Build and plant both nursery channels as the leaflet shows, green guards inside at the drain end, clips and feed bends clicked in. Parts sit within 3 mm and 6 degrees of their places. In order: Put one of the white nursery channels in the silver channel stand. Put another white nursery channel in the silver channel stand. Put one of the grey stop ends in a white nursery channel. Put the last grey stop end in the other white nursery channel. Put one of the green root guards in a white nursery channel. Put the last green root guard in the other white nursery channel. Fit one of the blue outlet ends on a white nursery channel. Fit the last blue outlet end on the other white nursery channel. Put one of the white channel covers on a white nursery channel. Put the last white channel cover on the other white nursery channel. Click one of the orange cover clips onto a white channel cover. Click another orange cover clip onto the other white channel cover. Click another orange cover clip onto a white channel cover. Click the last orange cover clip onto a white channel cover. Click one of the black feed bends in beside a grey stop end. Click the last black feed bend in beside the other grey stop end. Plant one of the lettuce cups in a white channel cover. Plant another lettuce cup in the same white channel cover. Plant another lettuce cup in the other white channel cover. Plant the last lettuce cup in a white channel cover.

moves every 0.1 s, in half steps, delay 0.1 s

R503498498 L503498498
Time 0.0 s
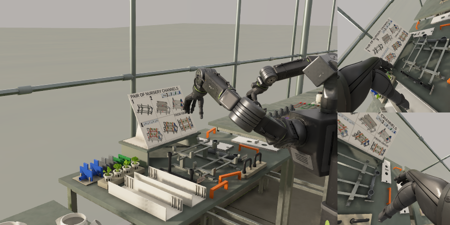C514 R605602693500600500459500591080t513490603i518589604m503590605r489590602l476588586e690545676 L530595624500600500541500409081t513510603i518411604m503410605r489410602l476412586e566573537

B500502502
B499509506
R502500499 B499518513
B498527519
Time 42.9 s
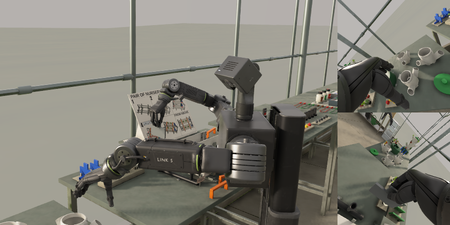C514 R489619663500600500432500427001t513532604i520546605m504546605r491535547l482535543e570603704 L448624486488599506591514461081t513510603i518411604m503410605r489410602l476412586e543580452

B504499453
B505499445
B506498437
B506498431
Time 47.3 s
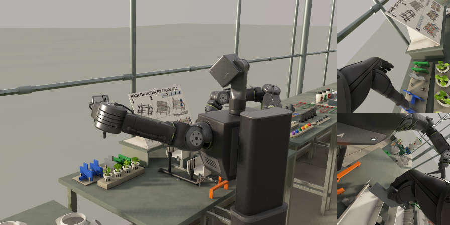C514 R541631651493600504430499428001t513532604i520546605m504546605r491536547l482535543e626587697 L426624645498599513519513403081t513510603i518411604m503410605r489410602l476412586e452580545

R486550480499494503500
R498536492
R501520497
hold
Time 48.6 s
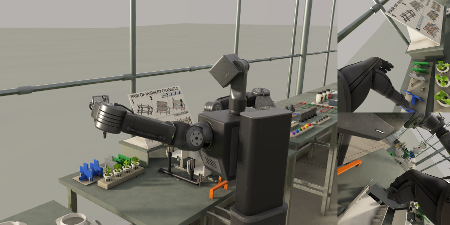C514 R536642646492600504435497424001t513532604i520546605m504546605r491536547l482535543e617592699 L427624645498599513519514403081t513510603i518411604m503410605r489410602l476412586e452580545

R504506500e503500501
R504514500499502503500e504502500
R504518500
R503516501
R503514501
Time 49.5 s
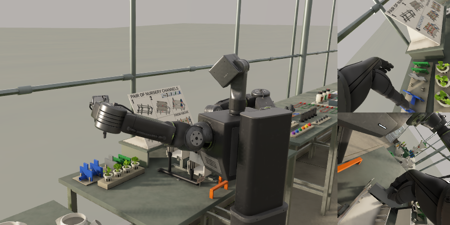C514 R536646646491600503435496424001t513532604i520546605m504546605r491536547l482535543e618593700 L427624645498599513519514403081t513510603i518411604m503410605r489410602l476412586e452580545

R502512499493500492500
R499510503
hold
R502500499499500498500
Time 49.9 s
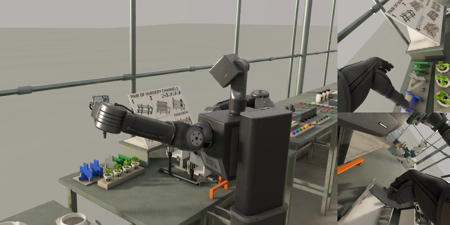C514 R537648646494600501434496425001t513532604i520546605m504546605r491536547l482535543e617595700 L427624645498599513519514403081t513510603i518411604m503410605r489410602l476412586e452580545

hold
hold
hold
R499508503495500496500
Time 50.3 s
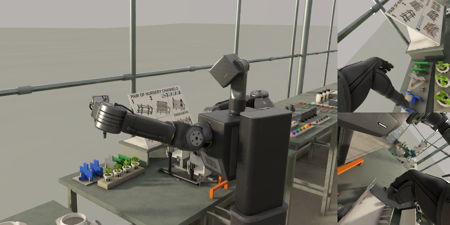C514 R536648646495600500434497425001t513532604i520546605m504546605r491536547l482535543e617595700 L427624645498599513519514403081t513510603i518411604m503410605r489410602l476412586e452580545

R497518506493500492500
R497530506493500492500
R498538504
R500544500
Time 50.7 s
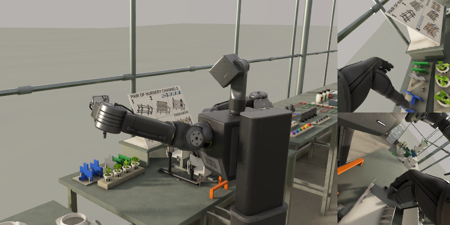C514 R536652646498600497434497425001t513532604i520546605m504546605r491536547l482535543e615598700 L427624645498599513519514403081t513510603i518411604m503410605r489410602l476412586e452580545

R502544499e495518503
R502530499500500500500
hold
hold
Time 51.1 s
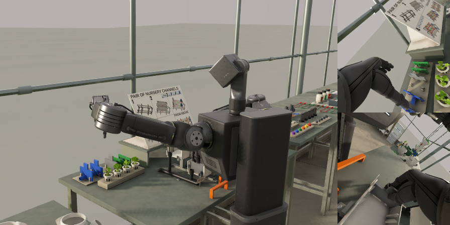C514 R536658646499600497434497425001t513532604i520546605m504546605r491536547l482535543e614600701 L427624645498599513519514403081t513510603i518411604m503410605r489410602l476412586e452580544

hold
Rt501510496i499494497m500495497
Rt500504499i500498499m500498499
Rt500499500i500501500m500501500
Rt500499500i500502500m500502500
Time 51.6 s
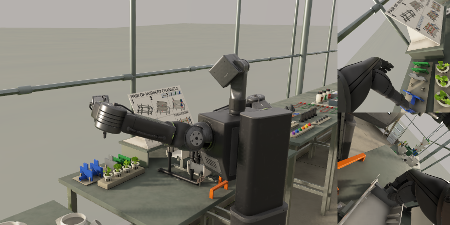C514 R535658646499600497434497425002t513532604i520546605m504547605r491536547l482535543e614600701 L427624645498599513519514403081t513510603i518411604m503410605r489410602l476412586e452580545

Rt500498500i500502500m500502500
Rt500498500i500502500m500502500
Rt500495500i500506500m500505500r500499501l500499501
Rt500494500i500507500m500506500r500499504l500500502
Rt500495500r500499503l500499503
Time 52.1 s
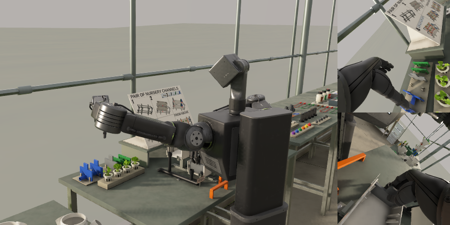C514 R535658647499600497434497425012t512527605i520552605m505552605r491535548l481535543e614600701 L427624645498599513519514403081t513510603i518411604m503410605r489410602l476412586e452580545

Rm501503500r500499506l501498505
Rr500499504
Rr500500504l500500502 L498496492500498500500
Rr500500502l500500501 L490494483500496500500
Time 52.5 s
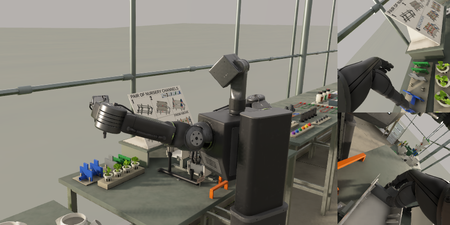C514 R535658647499600497434497425019t512524605i520556605m505556605r492534554l482533548e614600701 L427624645498599513519514403081t513510603i518411604m503410605r489410602l476412586e452580545

Rl500500501 L483494471501492502500e504512479
L476494458503490501500e506518471
L471496450503488501500e507528464
L470498448502486499500e507534461
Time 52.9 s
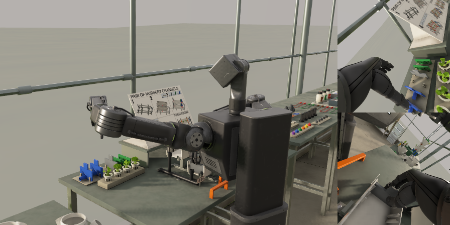C514 R535658646499600497434497425019t512523605i520556605m505556605r492534555l482533549e614600701 L422623639497599514524515404081t513510603i518411604m503410605r489410602l476412586e453584539

L473504449502488496500
L479510456501490495500e502554471
L488514468501492495500e498562480
L498516485501496495500e493564492
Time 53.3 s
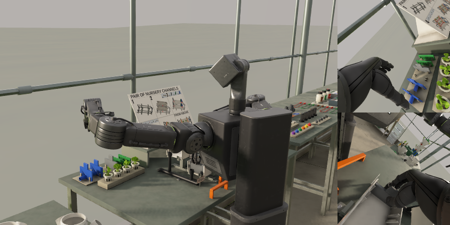C514 R535658646499600497434497425019t512523605i520556605m505556605r492534555l482533549e614600701 L418624632498599516530516406081t513510603i518411604m503410605r489410602l476412586e454590535

R504498500 L508516502501500495500e487566505
L517514520500506496500e483568522
L524508533499508498500e478562534
L527500542498512501500
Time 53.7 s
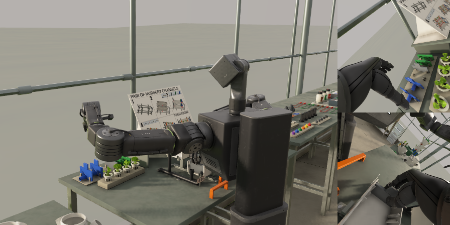C514 R536658646499600497434497425019t512523605i520556605m505556605r492534555l482533549e614600701 L419627632501599517530515406081t513510603i518411604m503410605r489410602l476412586e452601535

L529492546498512504500e478548550
R502500499 L531488545497512506500e480524546
L529484541498510508500
Re500502500 L525482534498510508500e487492533
